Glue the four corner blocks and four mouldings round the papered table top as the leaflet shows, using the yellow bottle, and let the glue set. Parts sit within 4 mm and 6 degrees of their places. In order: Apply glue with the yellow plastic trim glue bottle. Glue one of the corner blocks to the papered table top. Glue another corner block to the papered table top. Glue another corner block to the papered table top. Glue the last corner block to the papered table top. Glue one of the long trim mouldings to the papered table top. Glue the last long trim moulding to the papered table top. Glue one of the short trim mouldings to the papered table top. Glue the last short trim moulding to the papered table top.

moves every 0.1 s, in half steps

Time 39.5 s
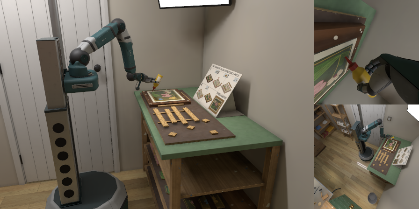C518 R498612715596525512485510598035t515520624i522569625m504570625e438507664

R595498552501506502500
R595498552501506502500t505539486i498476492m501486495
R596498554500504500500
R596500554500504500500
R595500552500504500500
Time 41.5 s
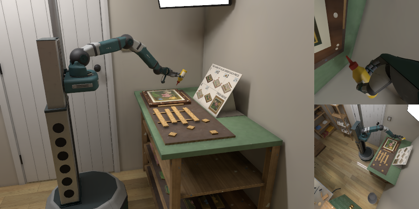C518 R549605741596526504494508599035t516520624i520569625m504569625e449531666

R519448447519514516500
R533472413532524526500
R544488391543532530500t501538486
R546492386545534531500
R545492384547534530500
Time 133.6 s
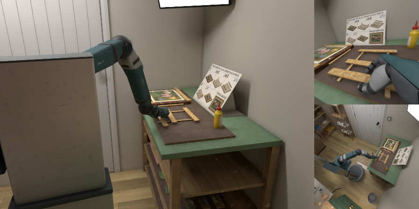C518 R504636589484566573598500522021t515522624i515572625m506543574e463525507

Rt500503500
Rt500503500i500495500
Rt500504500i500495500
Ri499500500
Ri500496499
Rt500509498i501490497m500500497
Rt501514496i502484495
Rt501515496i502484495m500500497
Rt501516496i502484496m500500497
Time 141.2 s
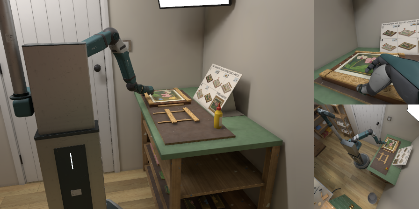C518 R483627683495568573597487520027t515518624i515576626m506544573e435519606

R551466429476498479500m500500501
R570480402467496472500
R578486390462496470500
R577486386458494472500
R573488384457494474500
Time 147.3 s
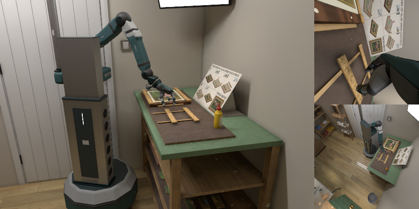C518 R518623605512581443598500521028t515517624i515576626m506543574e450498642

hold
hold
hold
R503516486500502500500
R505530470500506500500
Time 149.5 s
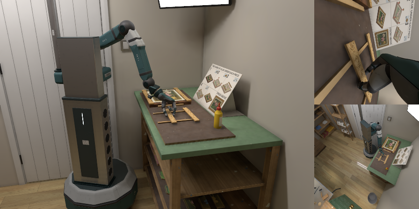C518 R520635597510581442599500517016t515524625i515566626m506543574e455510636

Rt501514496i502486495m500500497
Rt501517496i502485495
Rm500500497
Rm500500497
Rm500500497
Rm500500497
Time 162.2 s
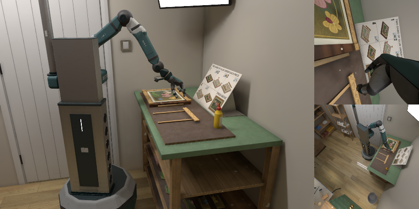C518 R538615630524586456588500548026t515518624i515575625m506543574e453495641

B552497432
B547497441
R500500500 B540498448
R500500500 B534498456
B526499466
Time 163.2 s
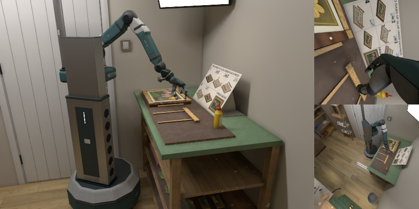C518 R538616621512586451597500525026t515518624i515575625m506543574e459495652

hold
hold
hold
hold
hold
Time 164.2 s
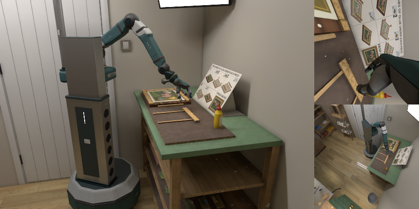C518 R546618613513585448597500525028t515517624i515576625m506543574e462499649

R537538459495500498500
R516538476
R504524490
hold
hold
R498500501500500500500
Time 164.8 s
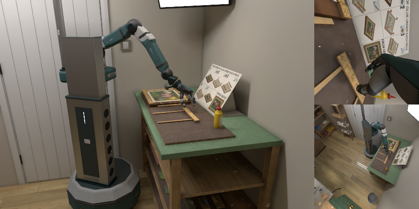C518 R549624608513583447597500525028t515517624i515577625m506544574e466508646

hold
hold
R505514485500502500500
R506530472500504500500
R506544467500504500500
R506544474499504498500
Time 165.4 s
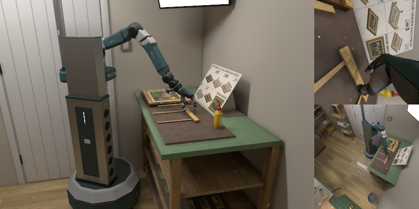C518 R551630603512583446597500522028t515517624i515577625m506544574e468513643

R504538483
R503528490
R500516496
R500504500500500500500
hold
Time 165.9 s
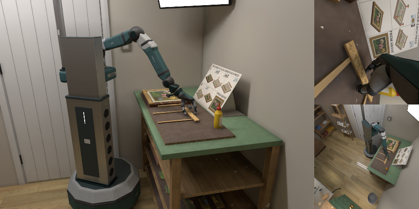C518 R551635602512583446598500522028t515517624i515577625m506544574e470518642

hold
Rt500505500i500495500
hold
hold
Rt500504500i500496500
Rt500504500i500496500
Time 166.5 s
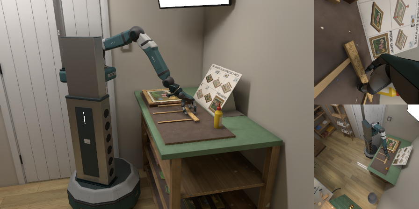C518 R551635602512583446598500522021t515522624i515572625m506543574e470518642

Ri500496500
Rt500504500i500496500
Rt500504500i500496500
Rt500504500i500501500
Rt500503499i500496499
Rt500508498i501490498m500500498
Rt501513496i502484496m500500497
Rt501514496m500500497
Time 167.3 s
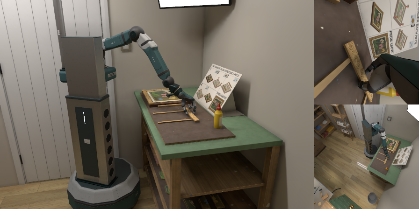C518 R551635602512583446598500522013t515527624i515567625m506544572e470518642

Rt501516496i502484496m500500497
Rt501515496m500500497
Rm500500497
Rm500500497
R500496500
R498474505m500500497
R497446519500498500500
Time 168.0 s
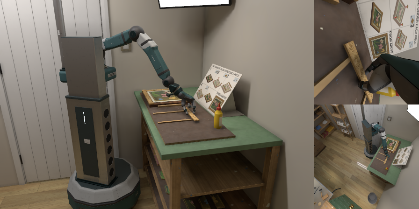C518 R551634602512583446598500522013t515527624i515567625m507544567e469517642

R494424550500492500500m500500497
R490416582500488500500
R488414602500484500500
R486412607500482500500m500501499
R486412607501482502500
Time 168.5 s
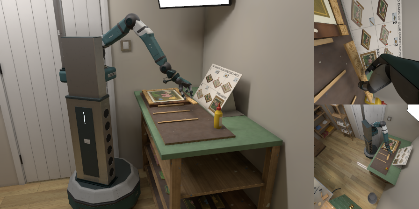C518 R549613622518583447595499532013t515527624i515567625m507544564e461497653

R486412609501482502500
R488416607501482502500
R489422600500482500500
R491438579500486500500
R493458557501490502500
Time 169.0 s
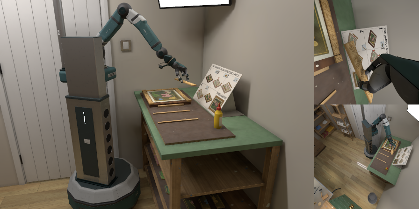C518 R546593646526583450589500546014t515527624i515567625m507545563e449482665

R497478529
hold
hold
R501500502
hold
hold
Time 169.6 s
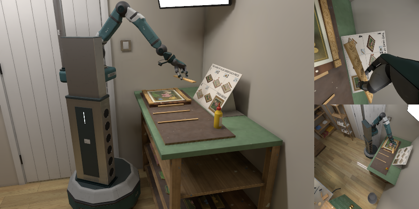C518 R545590650526583451588500548014t515527624i515567625m507545563e447481667

B500500504
B500500514
B500500529
R499500503 B500500544
B500500557
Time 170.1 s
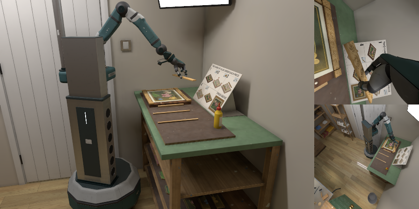C518 R545590664531583454583500556014t515527624i515567625m507545563e446481671

R499500503 B500500567
B500500574
B500500577
B500500577
B500500574
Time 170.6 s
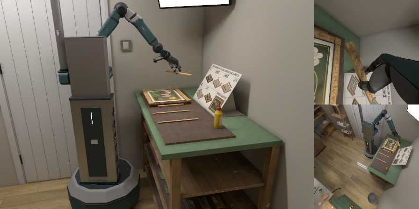C518 R540590700540583463568500574014t515527624i515567625m507545563e442481684

R501498502500500500500 B500500566
B500500556
R500500500 B500500542
B501500527
R499500498 B500500512
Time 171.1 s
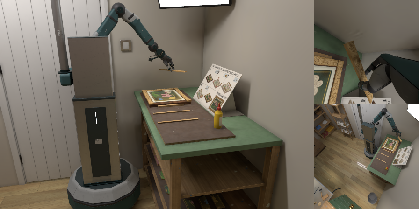C518 R530590727547583471553500585014t515527624i515567625m507545563e436481693

R501500497 B497500503
B492500499
B486500498
B480500498
B474500499
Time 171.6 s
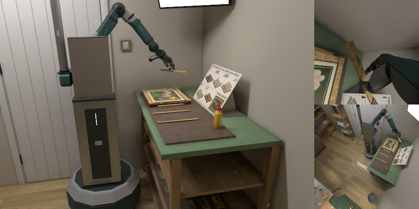C518 R531590720547583471553500585014t515527624i515567625m507545563e437481688

B468500499
B462500499
B458500499
B452500500
B447500500
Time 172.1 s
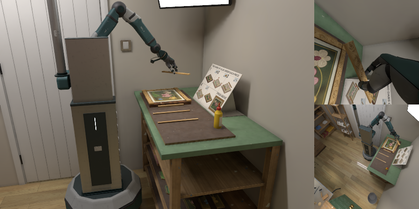C518 R534590703547583471553500585014t515527624i515567625m507545563e441481669

B442500500
B439500500
B435500500
B432500500
B429500501
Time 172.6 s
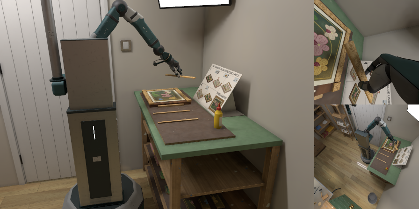C518 R541590668547583471553500585014t515527624i515567625m507545563e446481638

B426500501
B425500501
B422500500
B422500500
B421500500
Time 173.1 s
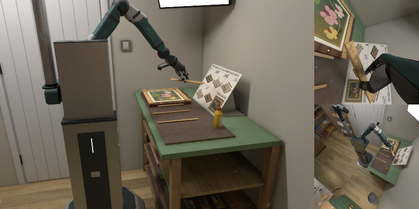C518 R548590629547583471553500585014t515527624i515567625m507545563e453481599

B421500501
B421500501
B422500501
B423500500
B425500500
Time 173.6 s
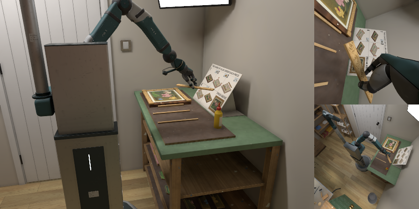C518 R555590590547583471553500585014t515527624i515567625m507545563e461481560

B427500500
B430500501
B432500501
B437500500
B440500500
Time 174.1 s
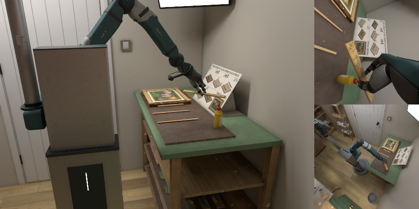C518 R561590556547583471552500585014t515527624i515567625m507545563e467481525

B445500500
B449500501
B454500500
B459500500
B465500500
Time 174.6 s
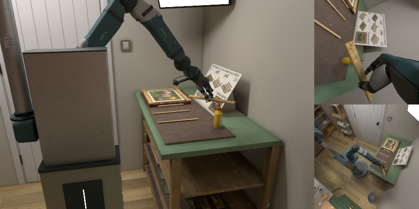C518 R566590533547583471552500585014t515527624i515567625m507545563e472481501

B470500500
B475500500
B482500500
B488500501
B494500501
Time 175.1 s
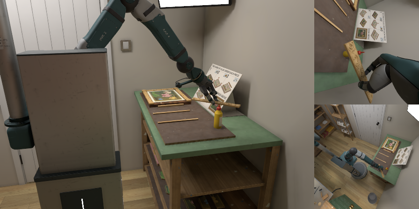C518 R567590523547583471552500585014t515527624i515567625m507545563e474481489

B498500498
Rt500515496i503484495 B500500491
B500500481
B500500471
B500500462
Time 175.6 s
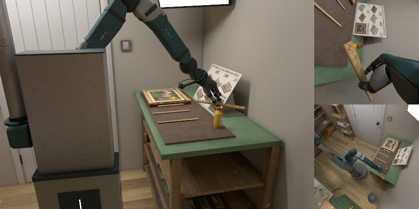C518 R571590516546583469556500583014t514527624i516566625m507545563e475481487

B500500454
R502500499 B500500446
R501498497 B500500439
B500500432
B500500426
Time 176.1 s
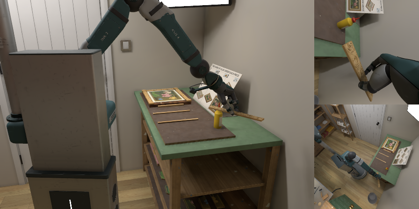C518 R580590487538583460571500570014t514527624i516566625m507545563e481481477

R499500498 B500500422
R499500498500500500500 B500500418
Rt502515496 B500500415
R500500500 B500500413
B500500413
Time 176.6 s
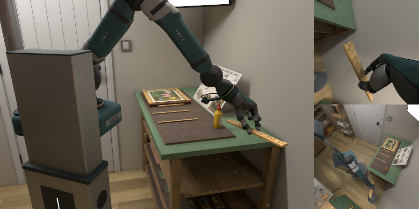C518 R582590438524583450590500543014t515527624i516566625m507545563e485481461

B500500413
B500500413
B500500416
B500500420
B500500424
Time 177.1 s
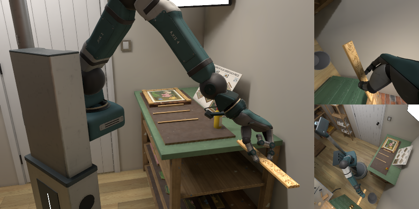C518 R571590393508583445599500515014t515527624i516566625m507545563e484481445

B500500430
B500500436
Rt503515496i501485495 B500500442
B500500450
R501500502 B500500459
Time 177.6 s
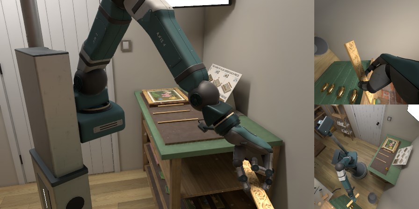C518 R555590366496583445600500494014t516527624i515566625m507545563e481481433

B500500467
B500500476
B500500486
R501498502
hold
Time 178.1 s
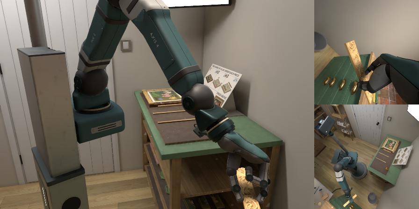C518 R549590359493583445599500488014t517527624i515566625m507545563e479481429

hold
Rt500515496
hold
R500500500
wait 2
R504472505500498500500
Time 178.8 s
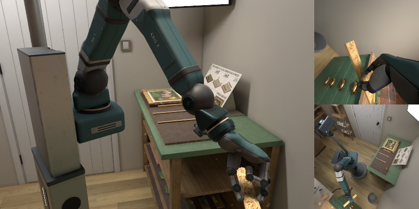C518 R550590359493583445599500488014t516527624i515566625m507545563e479481429

R512448514500496500500
R541446542500490500500
R569462569500482500500
R589480587500478500500
R595492595499476498500
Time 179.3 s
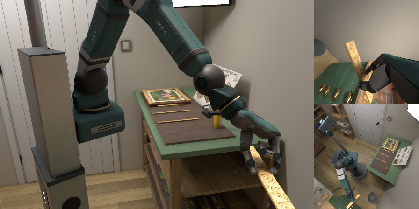C518 R559580368499583445600500498014t516527624i515566625m507545563e479477437

R596500601499474498500t499515496
R595502606500474500500
R591500612502476499500
R586500616501476497500
R579500619501476497500
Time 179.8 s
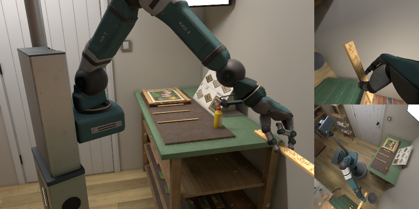C518 R583580394511583446598500519014t515527624i515566625m507545563e487480444

R574500623499476498500
R569500625500476500500
R564500629500476500500
R558500632501476497500
R553500634501476497500
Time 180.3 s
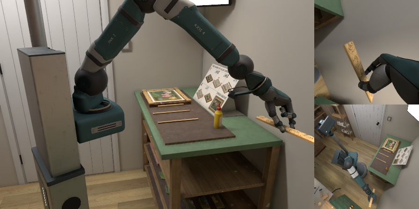C518 R602580427524583450591499542014t515527624i515566625m507545563e495483453

R545500635501476497500
R538500636502476499500
R533500640502476499500
R529498639502478499500
R521500641501478497500
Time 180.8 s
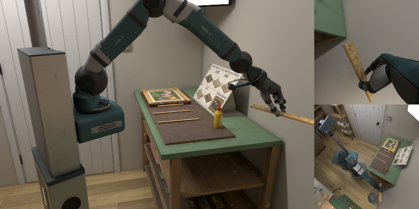C518 R612580461534583456581498559014t515527624i515566625m507545563e499486464

R516500640501478497500
R511500643500476500500
R505500643500478500500
R498498643502478499500
R493500641502478499500
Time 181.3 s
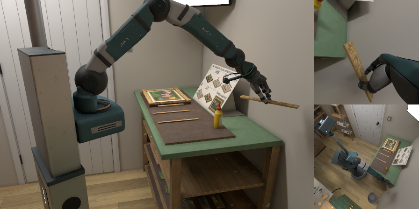C518 R615580493542583463569498572014t515527624i515566625m507545563e502490476

R486500640502478499500
R481500639501478497500
R475500640501478497500
R471500640502478499500
R467498637502478499500
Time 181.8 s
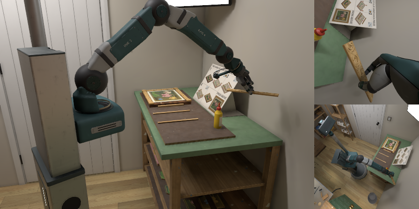C518 R611580531549583473552497585014t515527624i515566625m507545563e501493489

R460500635500478500500
R455500633500478500500
R449500633502480499500
R444500631502480499500
R440498628502480499500
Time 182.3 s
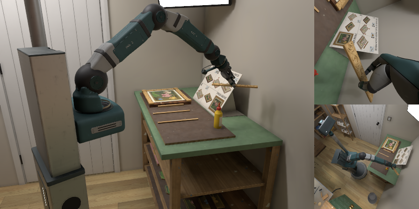C518 R600580565553583483535496593014t514527624i515566625m507545563e498497501

R435500626502480499500
R432500623502480499500t502515496
R426500619500480500500
R422500616500480500500
R417498614502480499500
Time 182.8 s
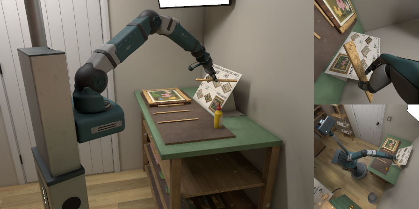C518 R584580593555583492520496598014t515527624i515566625m507545563e493502513

R414500611502480499500
R408498609502480499500
R404500604500480500500
R400500599500480500500
R399500596502480499500
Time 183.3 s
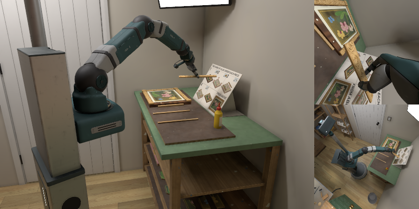C518 R560580623556583503500496600014t515527624i515566625m507545563e485507524

R396500594502480499500
R393500593503482501500
R395508591503482501500
R399520587502482499500
R419558570500486500500
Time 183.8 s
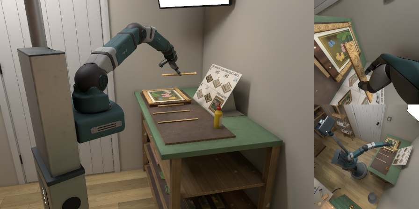C518 R534582646555583514484494599014t515527624i515566625m507545563e476515534

R444596547500490500500
R471626525
R487632510
R496632502
R498622501
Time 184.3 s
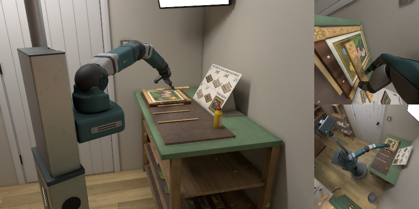C518 R526608653554583516479495598014t515527624i515566625m507545563e475535541

R500596500
R499566498
R499532498
hold
hold
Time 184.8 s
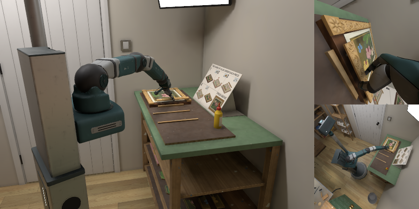C518 R526626653554583516479494598014t515527624i515566625m507545563e476547542

hold
R491500499501500502500
R484500498503500501500
R480500498503500503500
R480500498
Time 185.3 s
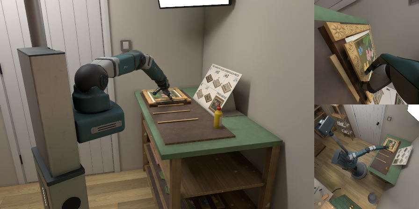C518 R523627652553583517480492598014t515527624i515566625m507545563e475544542

R484508498501500502500
R491514499
R497516499
R500514500
R500510500
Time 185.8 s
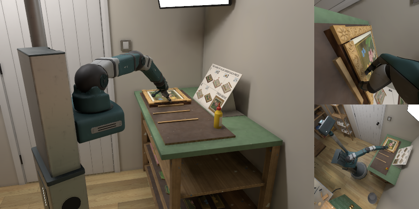C518 R521630652552584518480492598014t515527624i515566625m507545563e474545543

hold
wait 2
Rt500508498i501492498
Rt501500500i500499500
Rt500498500i500502500
Rt500496500i500504500
